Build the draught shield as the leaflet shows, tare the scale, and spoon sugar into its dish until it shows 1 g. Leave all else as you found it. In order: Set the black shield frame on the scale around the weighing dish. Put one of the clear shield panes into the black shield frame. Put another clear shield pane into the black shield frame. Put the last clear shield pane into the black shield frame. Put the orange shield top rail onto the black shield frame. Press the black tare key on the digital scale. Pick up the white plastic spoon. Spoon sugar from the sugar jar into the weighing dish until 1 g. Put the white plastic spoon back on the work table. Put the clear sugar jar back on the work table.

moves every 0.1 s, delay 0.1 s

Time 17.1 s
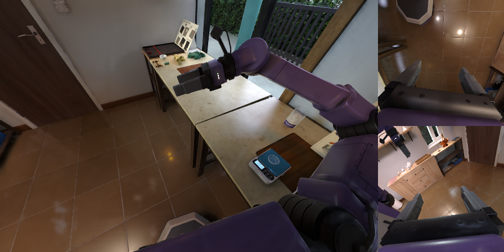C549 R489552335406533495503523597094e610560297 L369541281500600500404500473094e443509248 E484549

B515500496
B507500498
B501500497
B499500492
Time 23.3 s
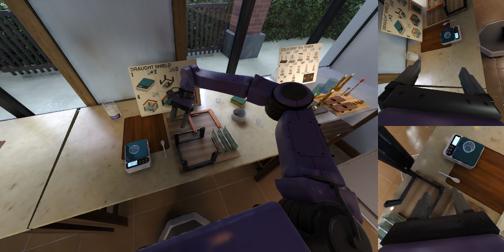C549 R484612348473588460415499553054e567557321 L368566298546576546509548413094e421510246 E484549

R500510503503495497500 L496517513503474484500e498501501
R500504501502498499497 L496517513503474484500e499501502
R500500500501499500497 L495517513503474485500e500501502
L495517513503475485500e501501503
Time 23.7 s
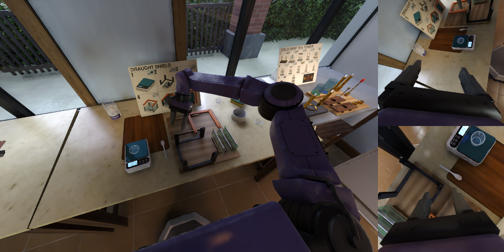C549 R484617349481590462411500546051e563557322 L367572303543565563544546423094e420510247 E484549

L495517512503475484500e501501503
R500500500 L494517512503475484500e502501504
L494517512503474484500
L494518512502474484500
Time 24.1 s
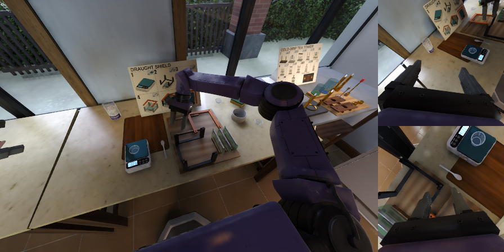C549 R484617349481591462411500546051e563557322 L365578307533555577573537442094e420511248 E484549

L494518512502474484500
L493518511502475485500e504502506
L493518511503475485500e504502507
L493518510503475485500e505503507
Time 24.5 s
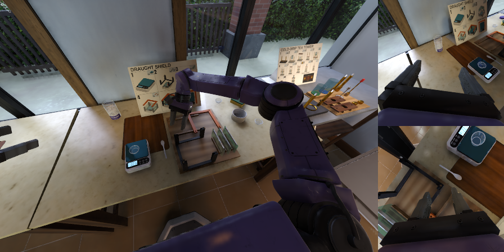C549 R484617349481591462411500546051e563557322 L362584312518548586593522469094e421511249 E484549

L493516509503477486500
L494514507502480488500
L496510505501485491500
L498508504501490494500
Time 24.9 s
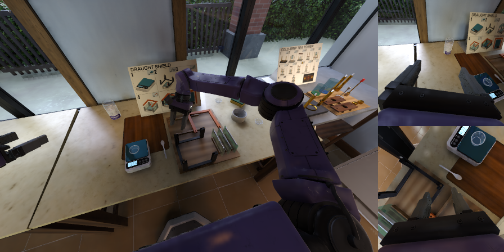C549 R484617349481591462411500546051e563557322 L360590315501543590600506497094e422512251 E484549

L499504502501494497500
hold
L499500500500499499500
hold
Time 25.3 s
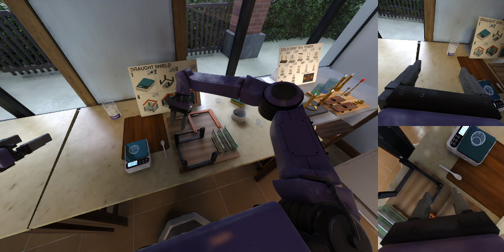C549 R484617349481591462411500546051e563557322 L359592316494542591600500506094e423512251 E484549

hold
L500500500
R499505498
R498514494
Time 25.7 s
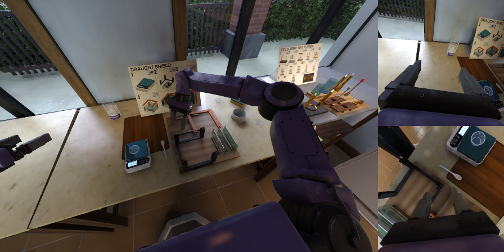C549 R484617349481591462411500546051e563557322 L359592316494542590600499506094e422512251 E484549

R497523490
R496528488
R495530488
R495530488
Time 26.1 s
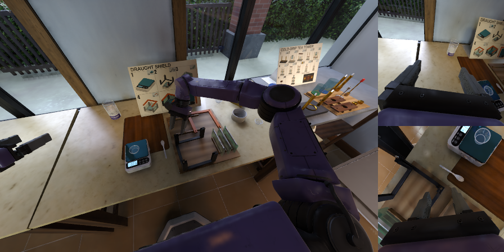C549 R483623347481591462411500546051e563560322 L359592316495542590600500506094e422512251 E484549

R495528488
R495524490
R496517492
R498510495
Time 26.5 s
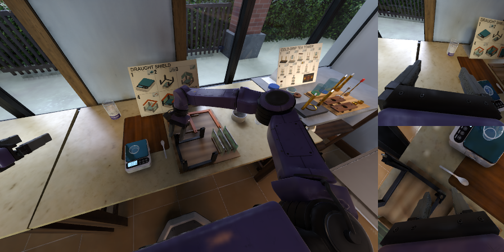C549 R481633343481591462411500546051e563565323 L359592316495542590600500506094e422512251 E484549

hold
R500501500
R500500500500501500460
R500500500500501500460
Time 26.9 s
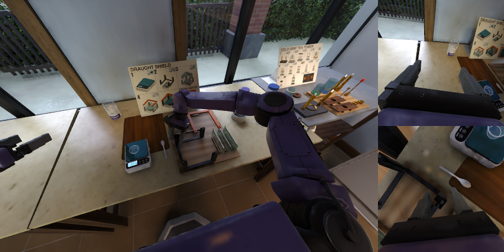C549 R481636342481591462411500546051e563566323 L359592316495542590600500506094e422512251 E484549

R500500500500500500464
hold
hold
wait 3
R500489500
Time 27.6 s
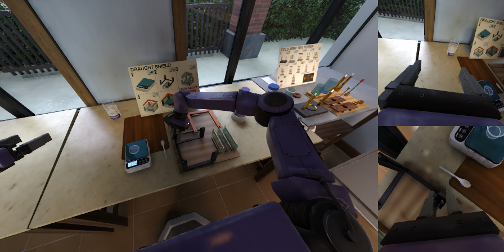C549 R481636342480591463411500546026e563566323 L359592316495542590600500506094e422512251 E484549

R500476500
R500457500
R499446500500502499500
R493444501500509499500
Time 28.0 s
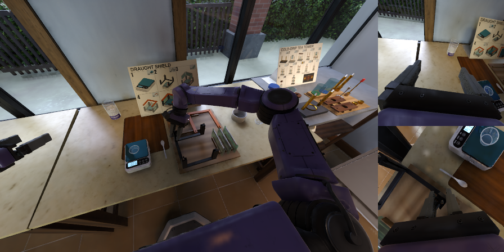C549 R481627342480591463411500546026e564563323 L359592316495542590600500506094e422512251 E484549

R487451503500518500500
R481468505499525500500
R479485506499529500500
R478496507499530500500
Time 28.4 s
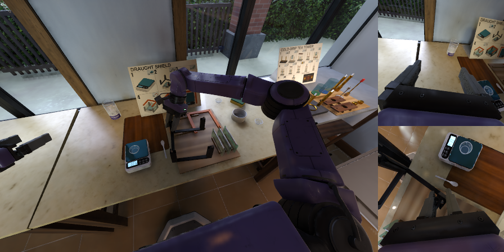C549 R476612343473591468423500564026e565556321 L359592316495542590600500506094e422512251 E484549

R478501507500530500500
R478501507500531500500
R478501507500531500500
R478501507500531500500
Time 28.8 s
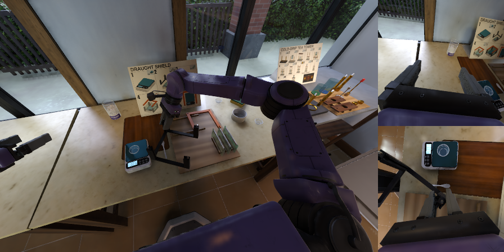C549 R468612346464591480452500588026e564556321 L359592316494542590600500506094e422512251 E484549

R478501508500531501500
R479501508500531501500
R479501508500531501500e488490498
R480501507499530500500
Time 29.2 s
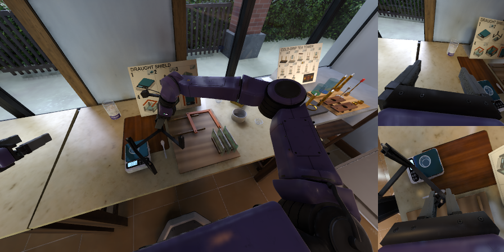C549 R461612349458591495488500599025e562555321 L359592316494542590600500506094e422512251 E484549

R480502507500530500500
R480502507500530500500
R479503508500529500500
R474510509500524500500
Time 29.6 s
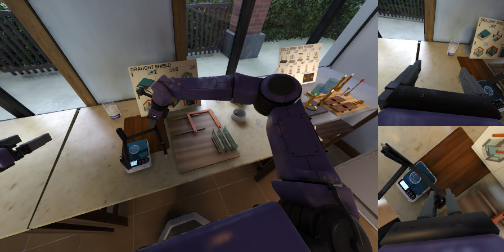C549 R453613351459591510525500597025e556551320 L359592316494542590600500506094e422512251 E484549

R469518509500518500500
R470521507500511500500
R476518506
R487511503
